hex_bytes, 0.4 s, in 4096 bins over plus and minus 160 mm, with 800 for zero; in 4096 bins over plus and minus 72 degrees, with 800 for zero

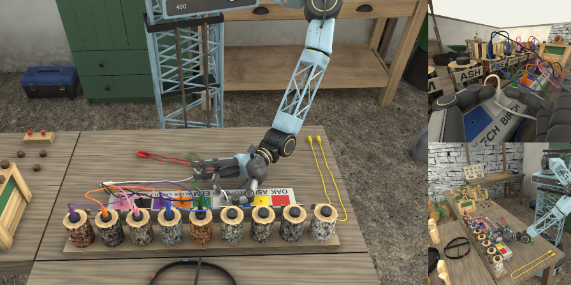R 10 871 698, -70 10 -70, -71 0 71, 17, tips 0 -21 158, 30 125 157, 0 19 160, -30 125 157. Camera 1751, -1 69 73, 100 1 0

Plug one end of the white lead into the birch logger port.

81A7F98278007F07F9F9B80084E80080080080080079F800800800800
